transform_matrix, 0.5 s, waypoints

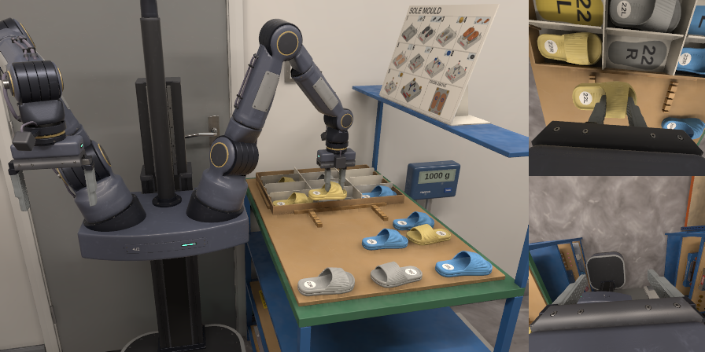R 411 -170 306, 0 0 -100, 0 -100 0, 110. L 8 526 115, 0 0 -100, -1 100 0, 33. Base. Camera 1205 80 642, -92 17 -36, 18 98 0
right matrix: 1.000 0.000 -0.002 0.411 0.000 -1.000 -0.001 -0.170 -0.002 0.001 -1.000 0.306; gripper: 0.110
left matrix: -1.000 -0.009 0.004 0.008 -0.009 1.000 -0.001 0.526 -0.004 -0.001 -1.000 0.115; gripper: 0.033
base: 0.000 0.000 0.000

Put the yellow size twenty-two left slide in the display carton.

right matrix: 1.000 0.000 -0.001 0.411 0.000 -1.000 0.000 -0.170 -0.001 0.000 -1.000 0.306
left matrix: -1.000 -0.018 0.003 -0.153 -0.018 1.000 0.000 0.439 -0.003 0.000 -1.000 0.098; gripper: 0.032
